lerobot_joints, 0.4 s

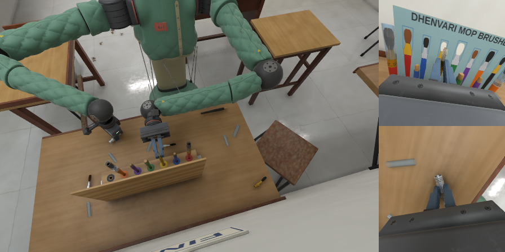R joints 102 71 -111 127 79 -83 -69, 608 -385 13, 8 -11 -99, -81 -59 0, 12. L joints 88 11 -101 107 -8 -97 101, 802 -180 165, 100 1 6, 1 -100 1, 8. Torso joints 533. Base. Camera 1032 -122 807, -44 11 -89, 25 97 0
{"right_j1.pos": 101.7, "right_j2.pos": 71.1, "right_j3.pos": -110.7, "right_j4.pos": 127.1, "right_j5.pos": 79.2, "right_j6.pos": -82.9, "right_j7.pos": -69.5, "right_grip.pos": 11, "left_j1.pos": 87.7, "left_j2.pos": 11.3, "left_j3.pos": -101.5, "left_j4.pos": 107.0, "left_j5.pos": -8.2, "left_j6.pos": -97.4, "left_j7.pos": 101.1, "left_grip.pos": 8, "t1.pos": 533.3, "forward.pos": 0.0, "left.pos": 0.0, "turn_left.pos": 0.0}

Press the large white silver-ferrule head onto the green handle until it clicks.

{"right_j1.pos": 101.8, "right_j2.pos": 71.1, "right_j3.pos": -110.6, "right_j4.pos": 127.3, "right_j5.pos": 79.2, "right_j6.pos": -83.0, "right_j7.pos": -69.4, "right_grip.pos": 0, "left_j1.pos": 87.5, "left_j2.pos": 11.4, "left_j3.pos": -100.6, "left_j4.pos": 107.3, "left_j5.pos": -6.7, "left_j6.pos": -97.2, "left_j7.pos": 100.5, "left_grip.pos": 24, "t1.pos": 532.5, "forward.pos": 0.1, "left.pos": 0.0, "turn_left.pos": 0.0}
